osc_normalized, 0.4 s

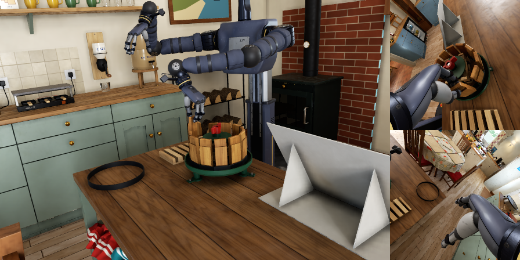R 531 -303 495, 0 0 -100, 100 0 0, 96, tips 15 -12 123, 21 106 124, 4 106 125, -13 107 122, -28 104 102. L 620 82 219, 1 -12 -99, 6 -99 12, 7, tips 15 -36 124, 23 -58 125, 6 -58 126, -10 -42 56, -22 -42 51. Base. Camera 1549 895 560, -72 -63 -30, -64 77 -7

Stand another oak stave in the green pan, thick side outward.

[0.000, 0.000, 0.000, 0.000, 0.000, 0.000, -1.00, 0.000, 0.000, 0.000, 0.000, 0.000, 0.000, 0.000, 0.000, 0.000, 0.000, 0.000, 0.000, 0.000, 0.000, 0.000, 0.068, 0.073, -0.056, 0.004, -0.002, 0.231, 1.00, 0.000, 0.000, 0.000, 0.000, 0.000, 0.000, 0.000, 0.000, 0.000, 0.000, 0.000, 0.000, 0.000, 0.000, 0.000, 0.000, 0.000, 0.000]
